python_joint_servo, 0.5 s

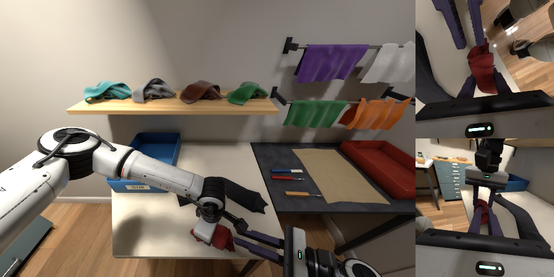R joints -26 63 -24 128 125 -16 85, 306 -97 88, 41 86 -31, 90 -43 0, 17. L joints 85 8 -113 103 -100 68 -18, 337 -12 16, 0 0 -100, -90 44 0, 45. Torso joints 397. Base. Head 0 38. Camera 156 0 579, 79 0 -61, 0 -100 0
right.servo_j([-0.449, 1.106, -0.422, 2.235, 2.187, -0.284, 1.488])
right.gripper.move(0.017)
left.servo_j([1.487, 0.140, -1.967, 1.801, -1.752, 1.195, -0.314])
left.gripper.move(0.045)
torso.move(0.397)
base.move(0.000, 0.000, 0.000)
head.move(-0.002, 0.659)

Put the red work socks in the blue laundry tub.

left.servo_j([1.486, 0.135, -1.968, 1.796, -1.751, 1.199, -0.314])
left.gripper.move(0.039)
